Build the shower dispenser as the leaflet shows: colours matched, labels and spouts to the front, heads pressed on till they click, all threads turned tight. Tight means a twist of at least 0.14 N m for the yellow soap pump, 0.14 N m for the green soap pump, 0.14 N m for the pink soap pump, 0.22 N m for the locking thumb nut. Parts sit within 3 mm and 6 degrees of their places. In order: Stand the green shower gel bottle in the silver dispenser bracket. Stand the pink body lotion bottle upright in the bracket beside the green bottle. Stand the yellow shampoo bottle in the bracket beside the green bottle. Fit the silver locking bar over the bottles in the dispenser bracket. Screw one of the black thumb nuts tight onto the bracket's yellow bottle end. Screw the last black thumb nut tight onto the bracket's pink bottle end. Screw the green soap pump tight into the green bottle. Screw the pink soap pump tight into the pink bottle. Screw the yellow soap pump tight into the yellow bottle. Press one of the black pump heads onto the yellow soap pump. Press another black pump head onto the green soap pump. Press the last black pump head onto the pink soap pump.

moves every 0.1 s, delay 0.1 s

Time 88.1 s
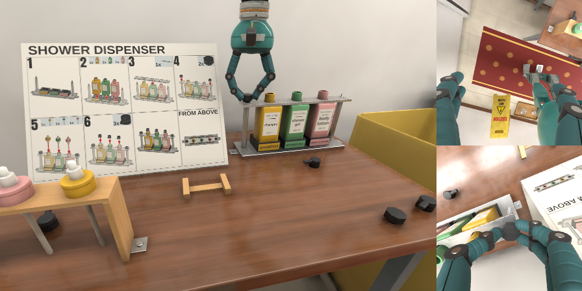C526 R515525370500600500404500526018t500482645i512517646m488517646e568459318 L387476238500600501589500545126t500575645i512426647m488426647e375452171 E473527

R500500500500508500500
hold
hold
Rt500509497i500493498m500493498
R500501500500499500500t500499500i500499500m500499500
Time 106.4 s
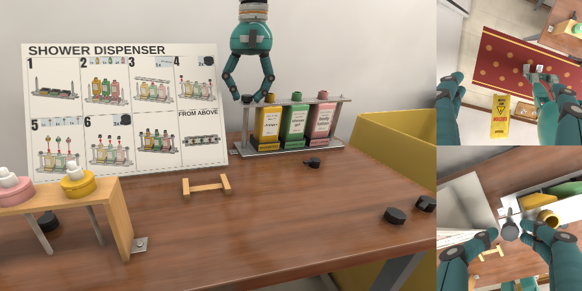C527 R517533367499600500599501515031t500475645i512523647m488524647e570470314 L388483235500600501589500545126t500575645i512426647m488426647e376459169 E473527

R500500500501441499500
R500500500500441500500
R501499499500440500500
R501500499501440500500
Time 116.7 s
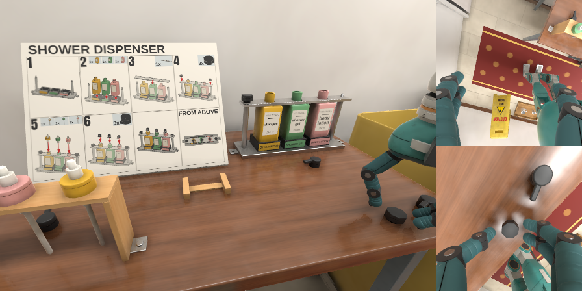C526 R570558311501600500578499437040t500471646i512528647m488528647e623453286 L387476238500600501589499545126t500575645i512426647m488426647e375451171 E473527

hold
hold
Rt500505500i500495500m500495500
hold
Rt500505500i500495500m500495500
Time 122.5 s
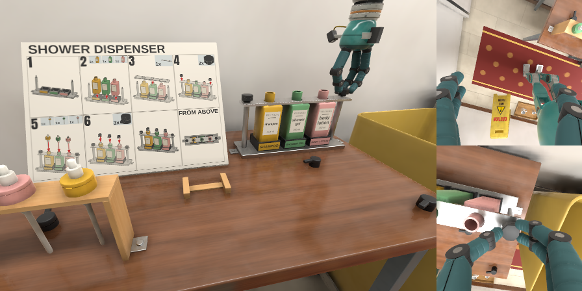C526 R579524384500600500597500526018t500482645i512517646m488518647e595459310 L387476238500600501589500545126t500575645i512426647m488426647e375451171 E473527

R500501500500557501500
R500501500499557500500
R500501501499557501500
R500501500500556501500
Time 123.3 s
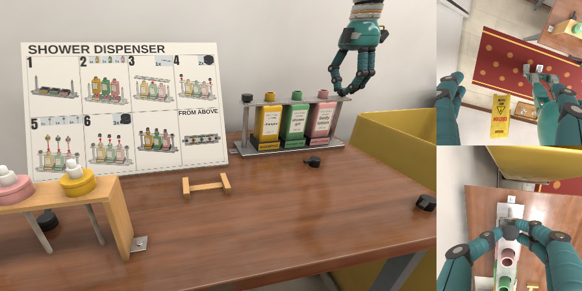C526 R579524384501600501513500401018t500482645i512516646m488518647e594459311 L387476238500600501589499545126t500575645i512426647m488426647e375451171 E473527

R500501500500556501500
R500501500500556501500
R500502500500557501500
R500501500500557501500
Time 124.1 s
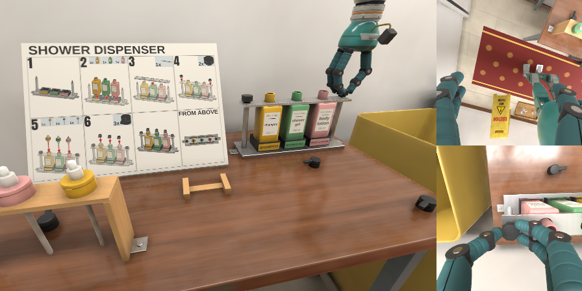C526 R580524384500600501400500499017t500482645i512516646m488518647e595457310 L387476238500600501589499545126t500575645i512426647m488426647e375452171 E473527

R499502500499557501500
R499501500499555500500e497495500
R499502500500549500500
R500501500500539500500
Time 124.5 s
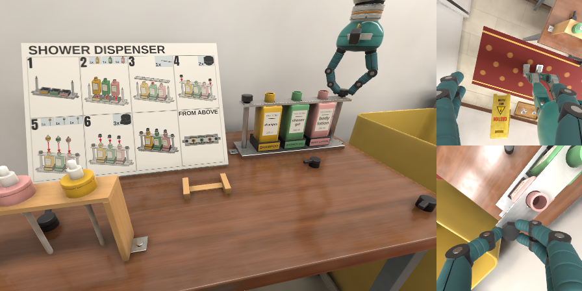C526 R579524383501600500429500571018t500482645i512516646m488518647e594456310 L386476238500600501589499545126t500575645i512426647m488426647e375452172 E473527

R500501500500522501500
hold
R500501500500501500500
hold
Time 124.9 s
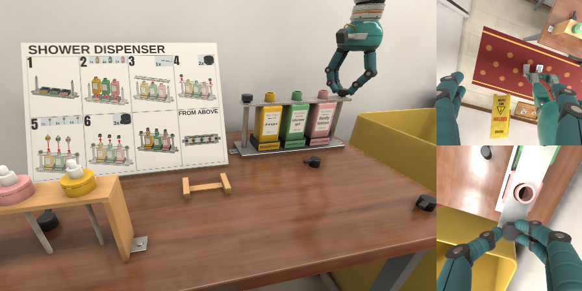C526 R579524383500600500445500584017t500482645i512516646m488518647e594455310 L387476238500600501589500545126t500575645i512426647m488426647e375451171 E473527

hold
R500502500500499500500t500512496i500491497m500490497
R500502500500498500500t500504499i500497499m500497499
R500501500500496500500t500499500i500501500m500501500
R500501500500492500500t500498500i500502500m500502500
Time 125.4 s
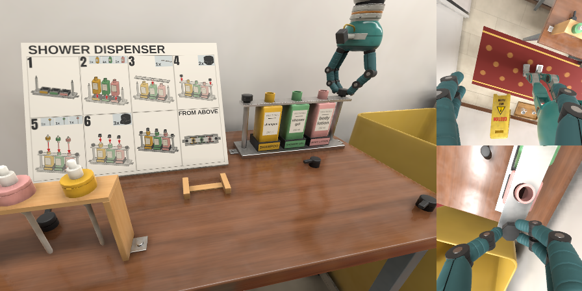C526 R579524383500600500444500583019t500482646i512517646m488519647e594456310 L387476238500600501589499545126t500575645i512426647m488426647e375451171 E473527

R501501501500481500500t500497500i500503500m500503500
R501501501500470500500t500496500i500504500m500504500
R500500501500457499500t500495500i500505500m500504500
R500500501500447499500
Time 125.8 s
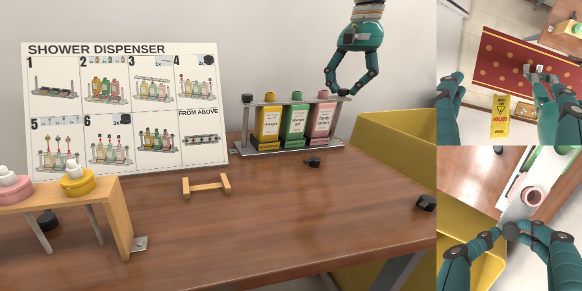C526 R580524384500600500419500559026t500478646i512521647m488522647e594456310 L387476238500600501589500545126t500575645i512426647m488426647e375451171 E473527

R500500500500443499500
R500500500500442500500
R500500501500442500500
R500501501500441499500
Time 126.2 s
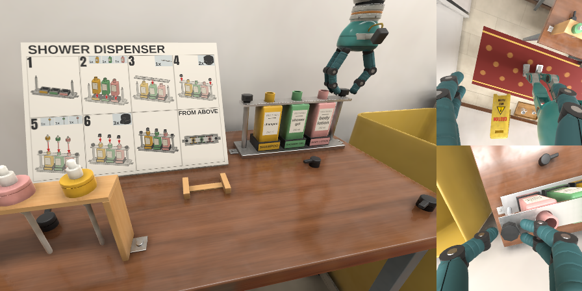C526 R580524384500600500402500479032t500475646i512524647m488524647e594457310 L387476238500600501589500545126t500575645i512426647m488426647e375451171 E473527

R499501500500441499500
R499500500500441500500
R500500501501442500500
R500500501501442499500
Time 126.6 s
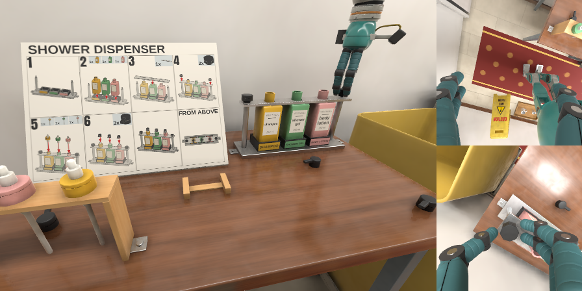C526 R579524384500600500455500411032t500475646i512524647m488524647e594459311 L387476238500600501589500545126t500575645i512426647m488426647e375451171 E473527

R499500500500442499500
R499500500500442499500e498498500
R500500500500441500500
R500499500500442500500
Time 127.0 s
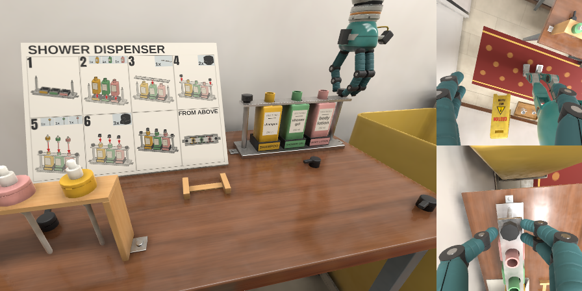C526 R579524384501600500539500408032t500475646i512524647m488524647e594458311 L387476238500600501589499545126t500575645i512426647m488426647e375451171 E473527

R499502499500442499500
R499500500501441499500
R500499500500442499500
R500500499500442500500
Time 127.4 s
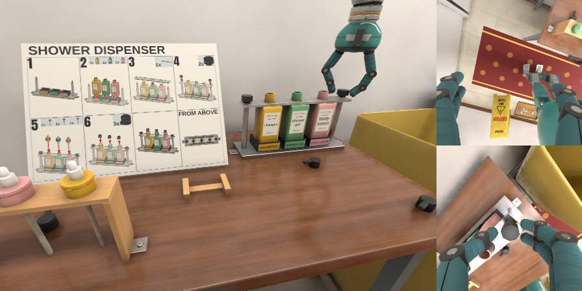C527 R582532380501600501596499471032t500475646i512524647m488524647e596467307 L388483235500600501589499545126t500575645i512426647m488426647e376459169 E473527

R500501499500442500500
R501500499500441499500
R500500500500442499500
R500500500500444500500
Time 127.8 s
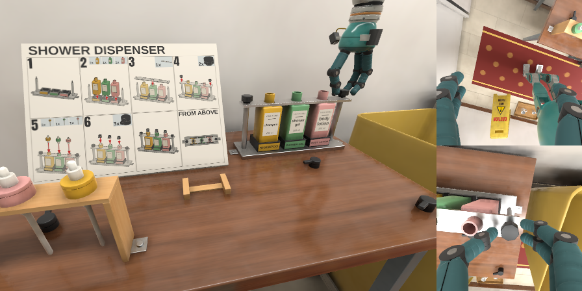C527 R582532380501600500584499555032t500475646i512524647m488524647e597467306 L388483235500600501589500545126t500575645i512426647m488426647e376459169 E473527

R500500500500450500500
R501500500500460500500
R501500499500477499500
hold
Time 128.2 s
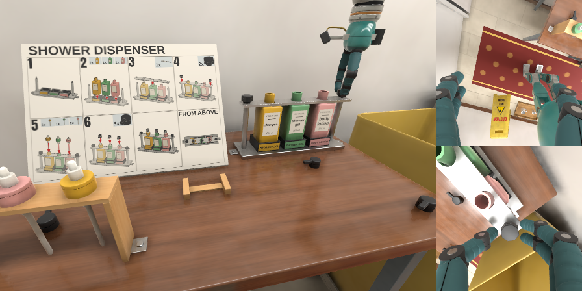C527 R582532380500600500532500595032t500475646i512524647m488524647e597468306 L388483235500600501589500545126t500575645i512426647m488426647e376459169 E473527

R500500500
hold
Rt500505500i500496500m500495500
Rt500506500i500495500m500494500
Rt500506500i500495500
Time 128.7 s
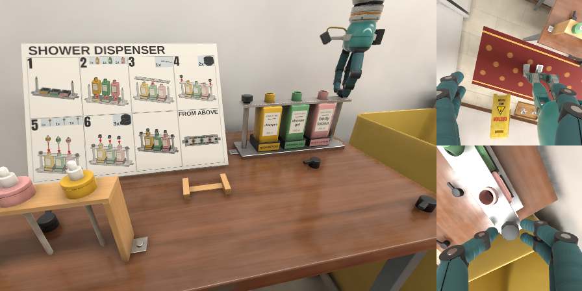C527 R582532380501600500529500596028t500477646i512523647m488522647e597468306 L388483235500600501589500545126t500575645i512426647m488426647e376459169 E473527

Rt500506500i500495500m500494500
Rt500501500i500495500m500494500
Rt500502499i500499500m500498499
Rt500509496i500495498m500494497
Rt500516493i500490496m500490495
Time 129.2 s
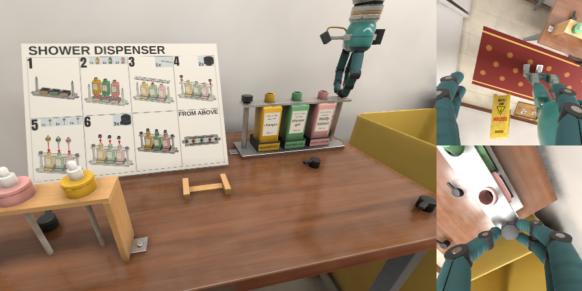C527 R582532380501600500529500596020t500481646i512518647m488518647e597468306 L388483235500600501589500545126t500575645i512426647m488426647e376459169 E473527

R500500500500502501500t500521491i500486494m500486494
R500500500500514501500t500519492i500487495m500486495
R500500501500528500500
R500500501500543500500
R500500501500554500500e499495500
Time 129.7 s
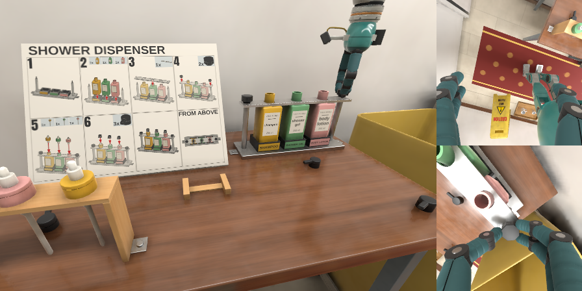C527 R582532380500600500556500583018t500482645i512517646m488517646e597468306 L388483235500600501589499545126t500575645i512426647m488426647e376459169 E473527

R500500501500558500500
R500500501500559501500
R500500501500559501500
R500500501500559501500
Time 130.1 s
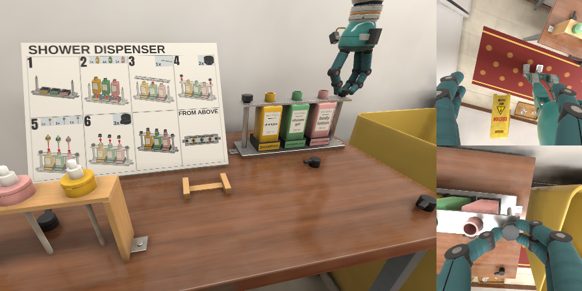C526 R579524384500600500599500512018t500482645i512517646m488517646e594459311 L387476238500600501589500545126t500575645i512426647m488426647e375451171 E473527

R501500501500559500500
R501500500500559500500
R501500500500560501500
R501500500500560501500
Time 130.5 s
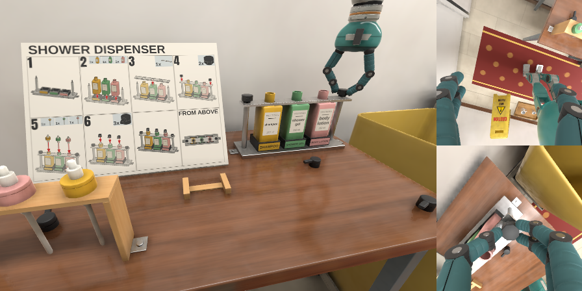C526 R579524384501600500572500431018t500482645i512517646m488517646e594459311 L386476238500600501589500545126t500575645i512426647m488426647e375451171 E473527

R501500500500559501500
R501500500500559500500
R501500500500559500500
R501500499500559501500e499496501
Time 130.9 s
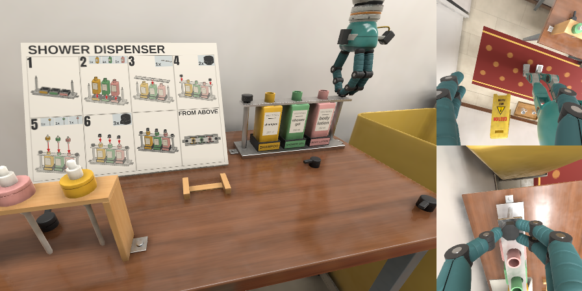C526 R579524384501600500492500400018t500482645i512517646m488517646e594459311 L387476238500600501589500545126t500575645i512426647m488426647e375451171 E473527

R501500499500559501500
R500500499500559501500
R500500499499559501500
R500500499499559501500
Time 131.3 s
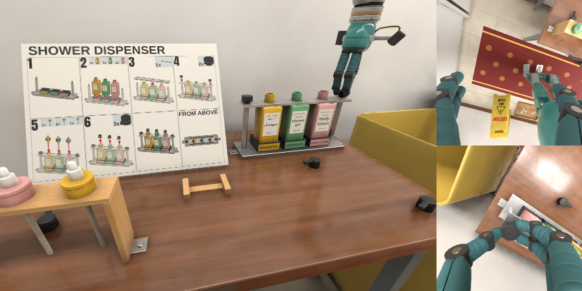C527 R582532380500600501418501443018t500482645i512517646m488517646e596465307 L388483235500600501589499545126t500575645i512426647m488426647e376459169 E473527

R500500499500559500500
R500500499500559500500
R499500499500559501500
R499500499500558501500
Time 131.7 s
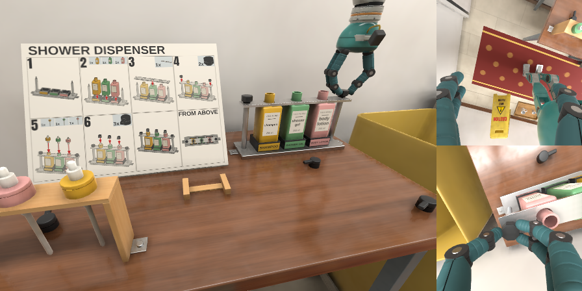C527 R582532380501600500404501528018t500482645i512517646m488517646e596465306 L388483235500600501589499545126t500575645i512426647m488426647e376459169 E473527

R499500499500550500500
R499500500500540500500
R499500500500523500500
R500500500500508501500
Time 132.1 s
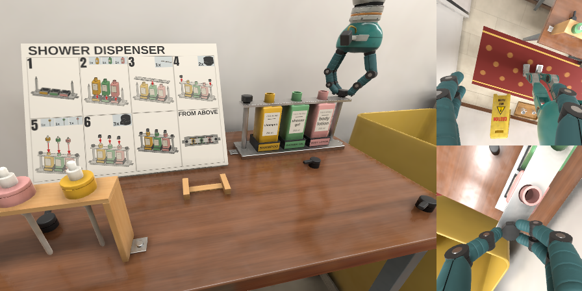C527 R582532380501600500442500582018t500482645i512517646m488517646e596464306 L388483235500600501589500545126t500575645i512426647m488426647e376459169 E473527

hold
R500500500500500500500
hold
Rt500514495i500490497m500489497
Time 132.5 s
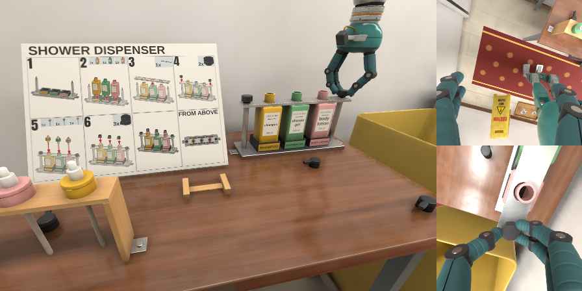C527 R582532380500600500445500583018t500482645i512517646m488517646e596464306 L388483235500600501589500545126t500575645i512426647m488426647e376459169 E473527

Rt500505499i500497499m500496499
R499500500500499500500t500499500i500501500m500501500
R499501500500497500500t500498500i500502500m500502500
R500501500500493500500t500497500i500503500m500503500e499497500
R500500500500482500500t500496500i500504500m500504500
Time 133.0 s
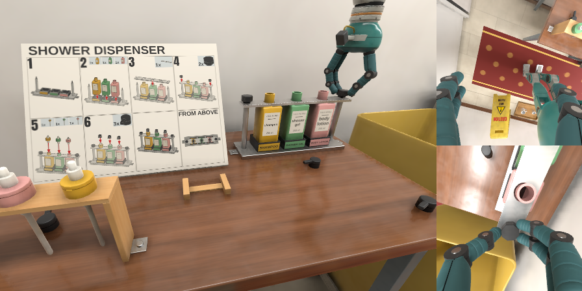C527 R582532380500600500442500581022t500479646i512519646m488519647e596464306 L388483235500600501589500545126t500575645i512426647m488426647e376459169 E473527

R500499500500470500500m500504500
R501500500500456499500m500502500
R501500501500446499500m500502500
R500500501500442500500t500499500i500501500
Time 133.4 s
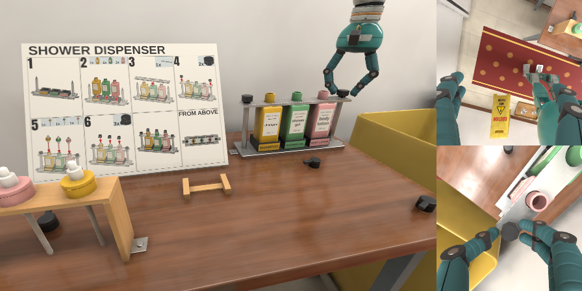C527 R582532380501600500409501541029t500476646i512523646m488523647e596464307 L388483235500600501589499545126t500575645i512426647m488426647e376459169 E473527

R500500501500441500500i500501500
R501501500500440499500
R500500500501440499500
R500500500500440499500
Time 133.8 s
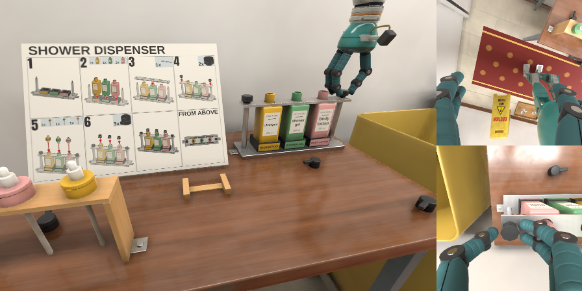C527 R582532380501600500411500455031t500475646i512523646m488524647e596465307 L388483235500600501589500545126t500575645i512426647m488426647e376459169 E473527

R500500501500440499500
R499500501500440500500
R499500500500441500500
R500500500500441499500
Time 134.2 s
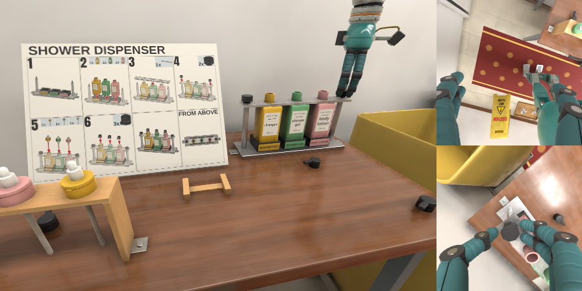C527 R582532380500600500479500402031t500475646i512524646m488524647e596466307 L388483235500600501589500545126t500575645i512426647m488426647e376459169 E473527

R500500500501440499500
R499500500500440500500
R499500500500440500500e500498500
R499500500500440499500
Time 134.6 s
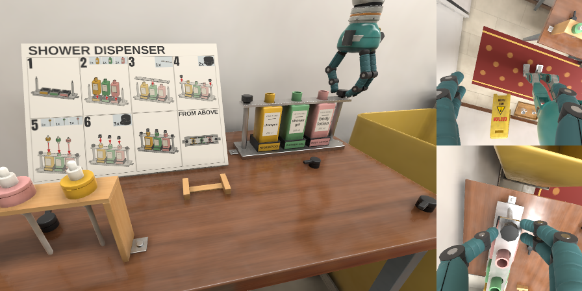C527 R582532380500600500563500423031t500475646i512524646m488524647e596467307 L388483235500600501589500545126t500575645i512426647m488426647e376459169 E473527

R500500499500441499500
R500499499500440500500
R501500499500440500500
R500500500500440500500
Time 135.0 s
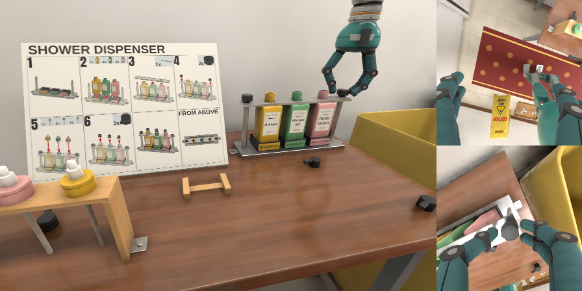C526 R579525384500600500599500513031t500475646i512524646m488524647e594460310 L387476238500600501589500545126t500575645i512426647m488426647e375451171 E473527

R500500500500440499500
R500500499501440499500
R501500499500442500500
R501500500500449500500
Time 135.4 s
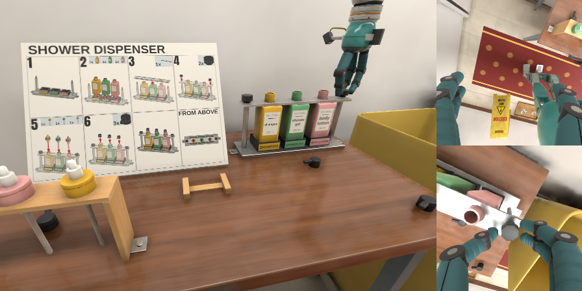C526 R579525383501600500562499579031t500475646i512524646m488524647e595460310 L386476238500600501589499545126t500575645i512426647m488426647e375451171 E473527

R500500500500459500500
R500500500500477500500
R500500500500492500500
hold
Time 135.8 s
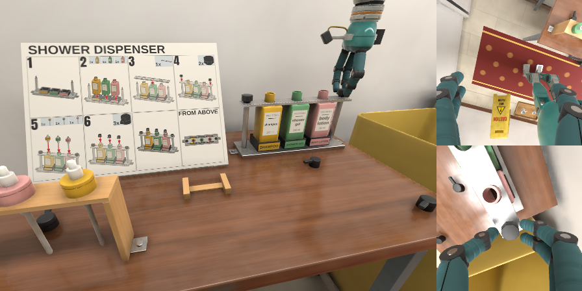C526 R579525383500600500517500599031t500475646i512524646m488524647e595461310 L387476238500600501589500545126t500575645i512426647m488426647e375451171 E473527

hold
Rt500505500i500496500m500495500
Ri500495500
Rt500505500m500494500
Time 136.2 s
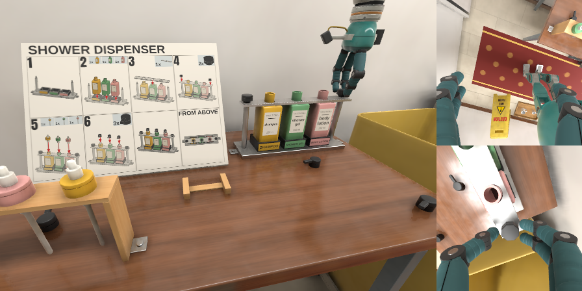C526 R579525383500600500517500599025t500479646i512521646m488521647e595461310 L387476238500600501589500545126t500575645i512426647m488426647e375451171 E473527

Rt500506500i500495500m500494500
Rt500501500i500495500m500494500
Rt500502499i500499500m500498499
Rt500509496i500495498m500494497
R500501500t500516493i500490496m500489495
R500501500500502500500t500520492i500487495m500486495
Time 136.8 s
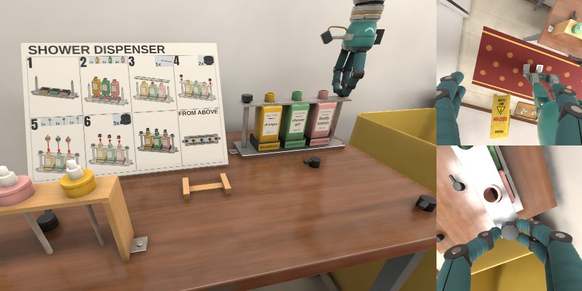C526 R579525383500600500517500599020t500481645i512518647m488518647e595461310 L387476238500600501589500545126t500575645i512426647m488426647e375451171 E473527

R500500500500513500500m500486495
R500500500500527500500t500518493
R500500501500541500500
R500500501500551500500e498496501
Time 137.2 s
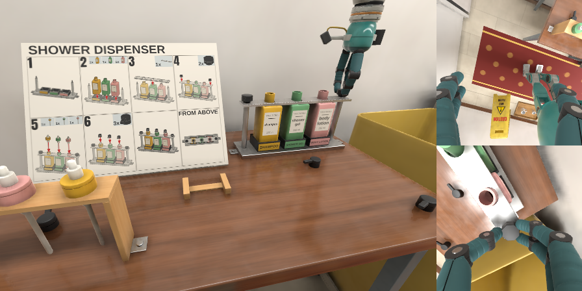C526 R579525383500600500543500590018t500482645i512517646m488517646e595461310 L387476238500600501589499545126t500575645i512426647m488426647e375451171 E473527

R500500501500555500500
R500500501500556501500
R500500501500556501500
R501500501500556501500
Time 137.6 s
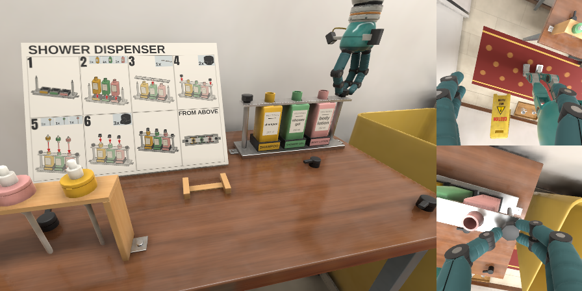C526 R579525384500600500595500530018t500482645i512517646m488517646e595460310 L387476238500600501589499545126t500575645i512426647m488426647e375451171 E473527

R501500501500556500500
R501500501500556500500
R501501500500556501500
R501501500500556501500
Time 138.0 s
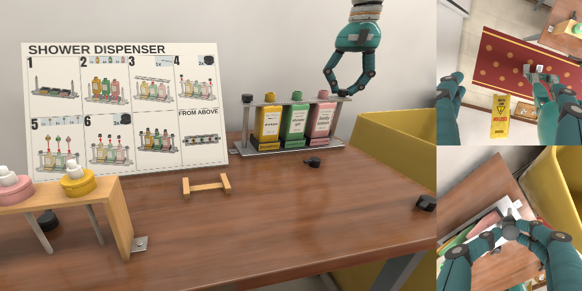C526 R579525384501600500586500450018t500482645i512517646m488517646e594459310 L386476238500600501589499545126t500575645i512426647m488426647e375451171 E473527

R501500500499556501500
R501500500499556500500
R501501500500556500500e499496500
R501501500500556500500
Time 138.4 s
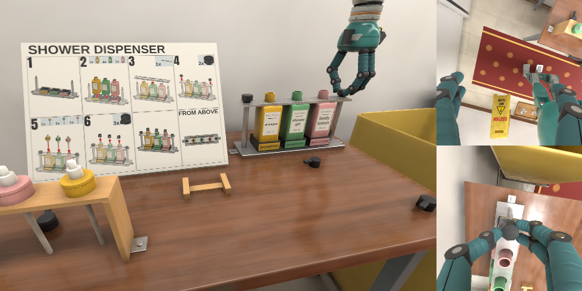C526 R579525384501600500520500402018t500482645i512517646m488517646e594459311 L387476238500600501589500545126t500575645i512426647m488426647e375451171 E473527

R501501500500556501500
R501501499500556501500
R501501499500556500500
R501501499500556500500
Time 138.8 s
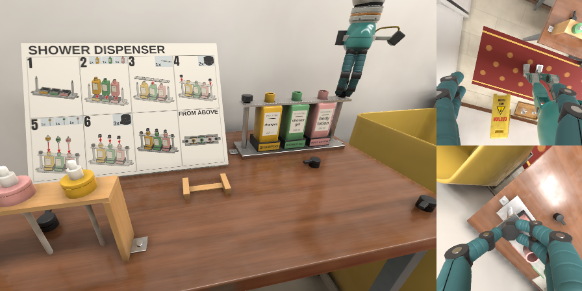C526 R579525384500600500441500419018t500482645i512517646m488517646e594458311 L387476238500600501589499545126t500575645i512426647m488426647e375452171 E473527

R500501499500556501500
R500501499500555501500
R500501499499556501500
R500501499499556501500
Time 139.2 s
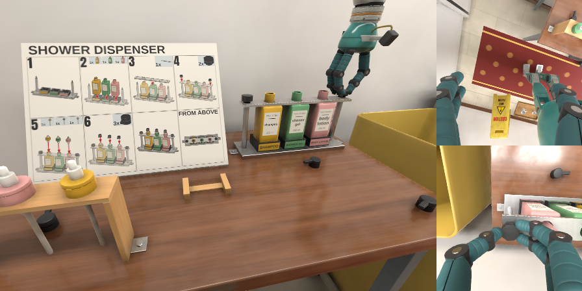C526 R580525384500600501401500490018t500482645i512517646m488517646e594458310 L387476238500600501589499545126t500575645i512426647m488426647e375452171 E473527

R500501499500556500500
R499501499500554500500e499495500
R499501500500548501500
R500501500500538501500
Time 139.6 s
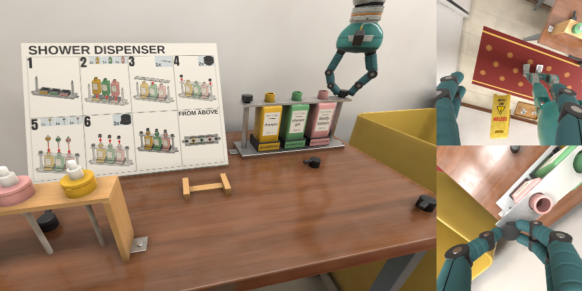C526 R580525384501600500424500565018t500482645i512517646m488517646e594456310 L387476238500600501589500545126t500575645i512426647m488426647e375451171 E473527

R500501500500522500500
hold
hold
hold
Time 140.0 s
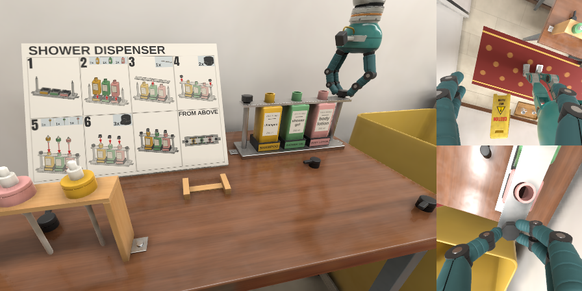C527 R582532380501600500446500584018t500482645i512517646m488517646e596463306 L388483235500600501589499545126t500575645i512426647m488426647e376459169 E473527

Rt500509497i500494498m500493498
R500501500500499500500t500499500i500499500m500499500
R500501500500496500500t500498500i500501500m500501500
R500501500500492500500t500497500i500503500m500503500
R500501500500481500500t500497500i500504500m500504500
R500500500500469500500t500496500i500505500m500505500
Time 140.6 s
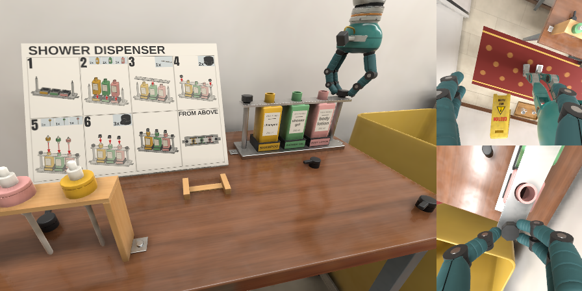C526 R580525383501600500438500578023t500479645i512520646m488520647e594457310 L387476238500600501589500545126t500575645i512426647m488426647e375452171 E473527

R500499501500456500500m500504500
R500499501500446499500i500502500
R500500501500442499500t500499500
R500500501500440499500
